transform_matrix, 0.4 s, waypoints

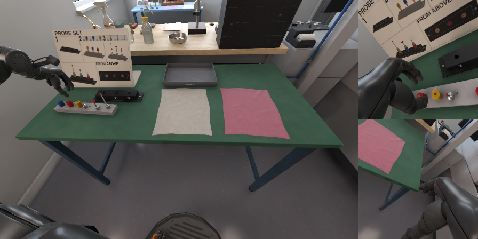R 374 -403 1014, 0 0 -100, 100 0 0, 96, tips 15 -12 123, 21 106 124, 4 106 125, -13 107 122, -28 104 102. L 461 671 933, 0 0 -100, -87 -49 0, 33, tips 15 -23 124, 24 -71 125, 6 -71 125, -10 -40 66, -21 -39 60. Base. Camera 131 25 1294, 62 22 -75, 29 -96 -4
right matrix: 0.000 1.000 0.002 0.374 1.000 0.000 0.001 -0.403 0.001 0.002 -1.000 1.014; gripper: 0.096; thumb: 0.015 -0.012 0.123; index: 0.021 0.106 0.124; middle: 0.004 0.106 0.125; ring: -0.013 0.107 0.122; little: -0.028 0.104 0.102
left matrix: 0.489 -0.873 0.003 0.461 -0.873 -0.489 0.001 0.671 0.000 -0.003 -1.000 0.933; gripper: 0.033; thumb: 0.015 -0.023 0.124; index: 0.024 -0.071 0.125; middle: 0.006 -0.071 0.125; ring: -0.010 -0.040 0.066; little: -0.021 -0.039 0.060
base: 0.000 0.000 0.000

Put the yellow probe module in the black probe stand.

right matrix: 0.000 1.000 0.001 0.374 1.000 0.000 0.001 -0.403 0.001 0.001 -1.000 1.014
left matrix: 0.488 -0.873 -0.006 0.460 -0.873 -0.488 -0.002 0.661 -0.001 0.006 -1.000 0.881; gripper: 0.034; thumb: 0.015 -0.022 0.124; ring: -0.010 -0.041 0.066; little: -0.021 -0.040 0.059
